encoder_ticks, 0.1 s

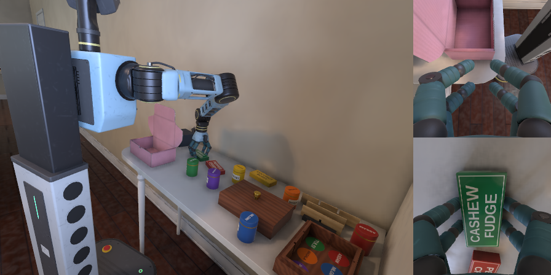R joints 93 37 -124 88 94 -58 78, 497 -201 777, 0 0 -100, 88 -48 0, 49, tips 19 -32 131, 19 32 131, -19 32 131, -19 -33 131. L joints 107 74 -120 115 129 -64 8, 371 187 927, -20 -61 -76, -95 31 0, 20, tips 19 18 131, 19 -18 131, -19 -18 131, -19 18 131. Torso joints 671. Base. Camera -398 -661 1217, 86 41 -32, 46 -88 10
3108,2465,639,3050,3121,1389,2937,49,19,-32,131,19,32,131,-19,32,131,-19,-33,131,3260,2886,683,3362,3518,1321,2135,20,19,18,131,19,-18,131,-19,-18,131,-19,18,131,671,0,0,2048

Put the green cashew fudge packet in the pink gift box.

3145,2484,635,3085,3132,1370,2939,34,19,-24,129,19,18,128,-19,18,128,-19,-18,128,3256,2888,688,3363,3517,1320,2137,20,19,18,131,19,-18,131,-19,-18,131,-19,18,131,671,0,0,2048
